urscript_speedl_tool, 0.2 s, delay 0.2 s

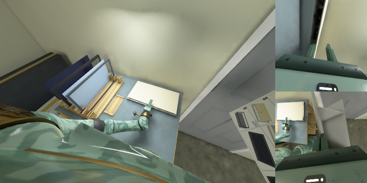R 544 222 35, -3 90 43, 99 9 -12, 3. L 106 634 394, 38 14 91, 5 -99 13, 35. Base. Head 22 51. Camera 679, 0 78 63, 100 0 0

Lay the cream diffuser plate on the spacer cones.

speedl(in_tool([0.000, 0.000, 0.000, 0.00, 0.00, 0.00]), a=5) # right
rq_move(254) # right
speedl(in_tool([-0.001, 0.000, 0.007, 0.68, 0.01, 0.02]), a=5) # left
rq_move(175) # left
set_base([0.000, 0.000, 0.00])
set_head([0.00, 0.00])
